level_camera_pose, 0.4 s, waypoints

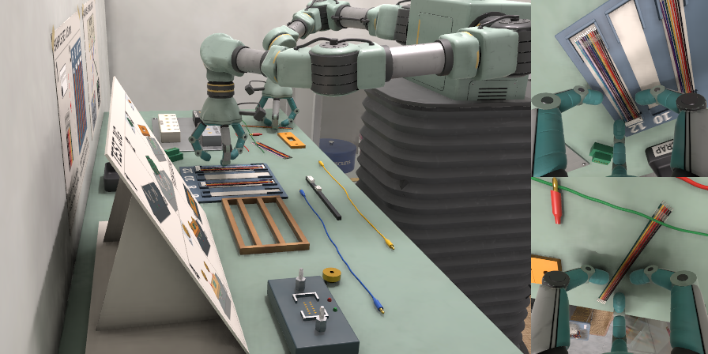R 45 444 1632, 0 100 -2, 8 2 100, 32, tips 0 -24 133, 21 12 133, -21 12 133. L -87 421 1237, 2 100 -5, 27 -5 -96, 49, tips 0 32 133, 28 -16 133, -28 -17 134. Base. Camera 446, 1 35 94, 100 -3 0
R511611658500600498508502600032t500500500i500500500m500500500 L478605559502600495527495404049t500500500i500500500m500500500 B500500500

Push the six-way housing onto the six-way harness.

R511612658499600497508503600026t500505500i496498500m504498500
